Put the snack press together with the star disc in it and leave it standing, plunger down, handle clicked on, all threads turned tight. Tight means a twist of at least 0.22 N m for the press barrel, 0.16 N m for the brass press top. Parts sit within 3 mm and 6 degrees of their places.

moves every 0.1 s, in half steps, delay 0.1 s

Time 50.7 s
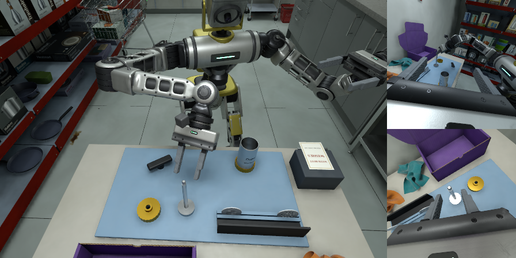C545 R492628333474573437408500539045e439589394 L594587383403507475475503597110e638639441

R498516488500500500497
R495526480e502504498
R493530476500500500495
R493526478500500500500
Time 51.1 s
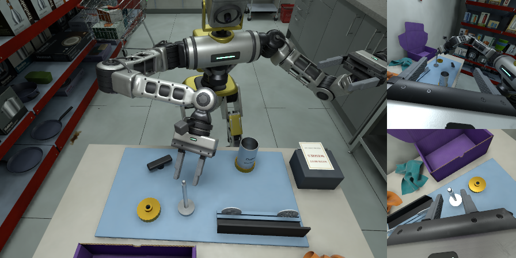C545 R491633330473573437408500539037e440590394 L594587383403507475475503597110e638639441

R495522482500500500496
R496514488
R496508494
hold
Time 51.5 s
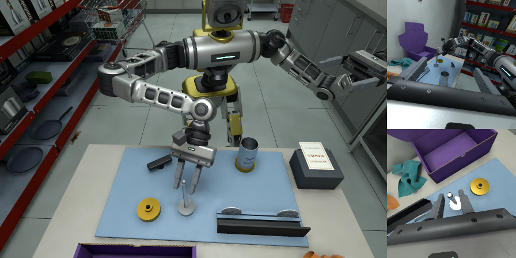C545 R490637327473573437408500539033e440592393 L594587383403507475475503597110e638639441

hold
R500500500500500500466
hold
hold
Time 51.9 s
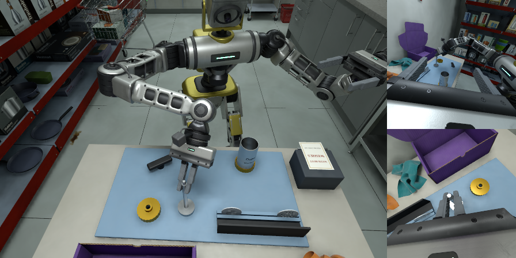C545 R490637327473573437408500539010e440592393 L594587383403507475475503597110e638639441

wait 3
R504490504502496500500
R512478508502492500500
R531460521504484500500
R551446536508474498500
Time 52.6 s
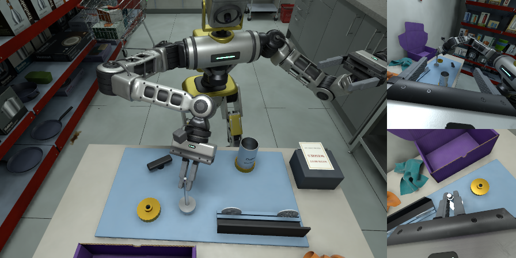C545 R493632329478574437406499533010e440591394 L593587383403507475475503597110e638639441

R566436548510464498500
R574434557510458498500
R578432559508456498500
R578428559506456498500
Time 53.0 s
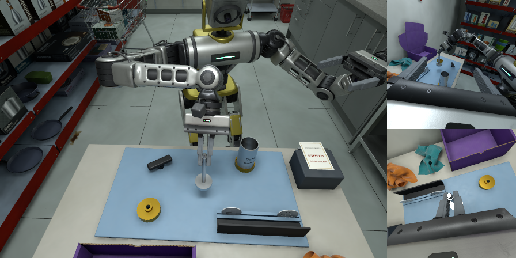C545 R508618340497579439400499504010e442584395 L594587383403507475475503597110e638639441

R576428557502456498500e518464507
R576430557500456496500
R580446559496456496500
R582466561494454496500
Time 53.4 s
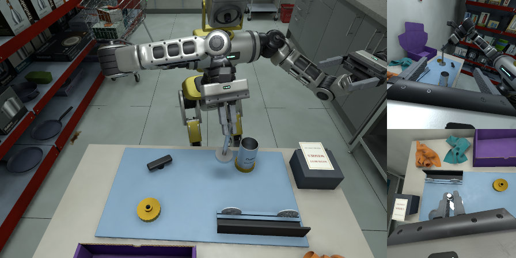C545 R523605351516579441403501475010e445579396 L594587383403507475475503597110e638639441

R582494561492454496500
R578514559490456496500
R560520546490466496500
R541514531494478496500
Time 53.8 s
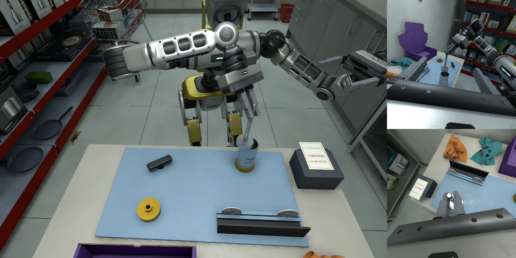C545 R542605365538574445418500443010e450579393 L594587383403507475475503597110e638639441

R520506515498488498500
hold
hold
hold
hold
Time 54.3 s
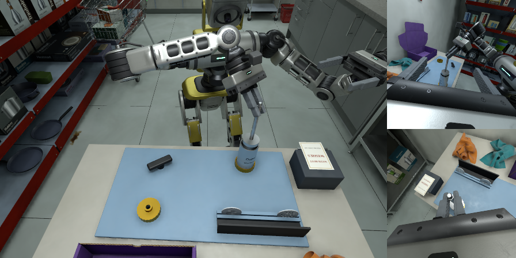C545 R544606367542573446421500438010e450580393 L594587383403507475475503597110e638639441

R500502500
R498504500
R498506500
R498508500
R500508502
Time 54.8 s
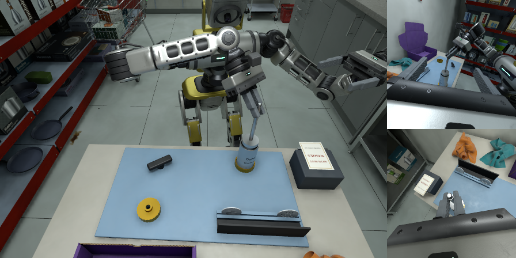C545 R544607367542573446421500439010e450581393 L594587383403507475475503597110e638639441

R500508500
R500508500e498496502
R500508500
hold
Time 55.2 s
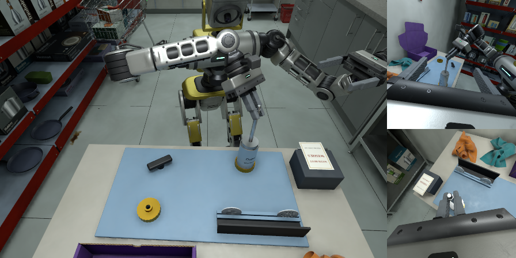C545 R544608367542573446421500439010e450580393 L594587383403507475475503597110e638639441

R500506500
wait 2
R500514500
R500526500
R500542500
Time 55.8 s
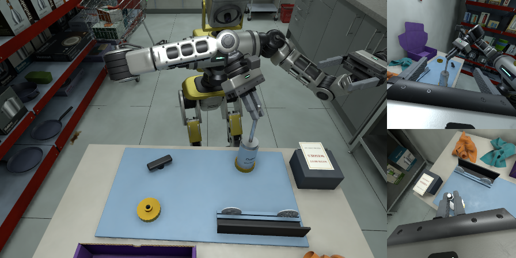C545 R544609367542573446421500439010e449581393 L594587383403507475475503597110e638639441

R500560500
R502574498502500502500
R502578498
R500578500
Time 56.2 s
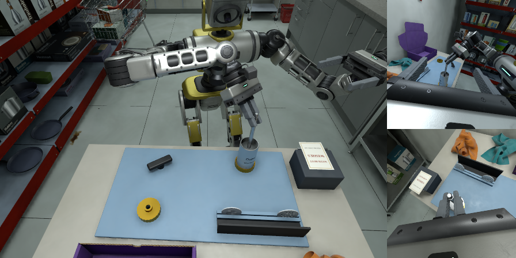C545 R544619367542572445421500439010e449587391 L593587383403507475475503597110e638639441

R500576500
R500570498
R500560498e502522494
R500546500
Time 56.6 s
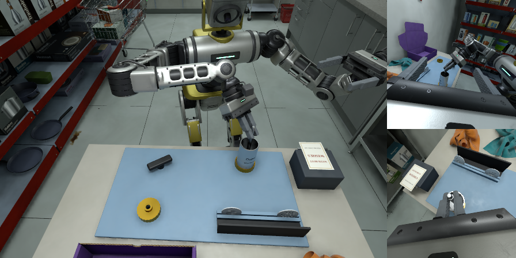C545 R544631367542572445421500439010e449592390 L593587383403507475475503597110e638639441

R500532500
hold
hold
hold
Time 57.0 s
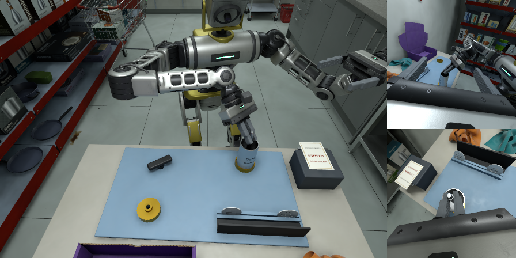C545 R544635367542572445421500439010e449593389 L594587383403507475475503597110e638639441

R500500500500500500500
hold
hold
hold
R500500498500500500517
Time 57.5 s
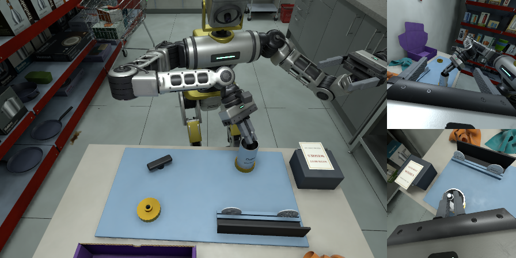C545 R544635367542572445421500439010e449593389 L594587383403507475475503597110e638639441

hold
hold
hold
R498500502
R496498508502500500500
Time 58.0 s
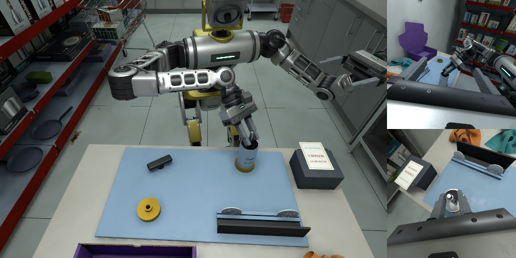C545 R544635367542572445421500439027e449593389 L594587383403507475475503597110e638639441

R490486514502498504513
R479464517502492510500
R469450517499480520523
R460448507499462538500
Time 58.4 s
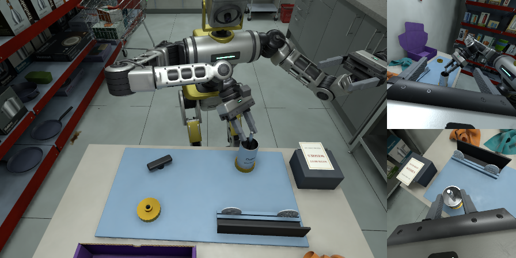C545 R539628370540576449426494433056e445589392 L594587383403507475475503597110e638639441

R450460490500450548511
R441480474502446546500
R427504460503450540507
R414526449503456532500
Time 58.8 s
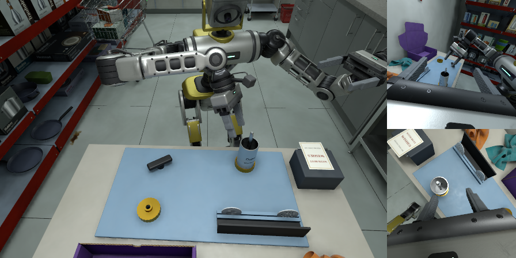C545 R529623367531587461456477413074e442585395 L594587383403507475475503597110e638639441

R408540445503462526507
R406544443503464524500
R406544443503464522506e463522519
R406544443505464522500
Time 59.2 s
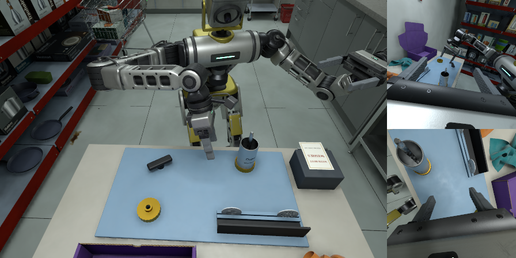C545 R506632353522594473491474404087e430592399 L594587383403507475475503597110e638639441

R406542441505464522506
R406544443507462520500
R406544443507458520500
R406546445509452522500
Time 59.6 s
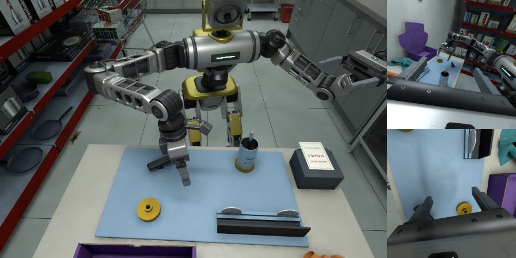C545 R488640343515597482517480404093e427596401 L594587383403507475475503597110e638639441

R408548447513448522500
R414548449513448520500
R423542455513454516500
R445530468510466512500
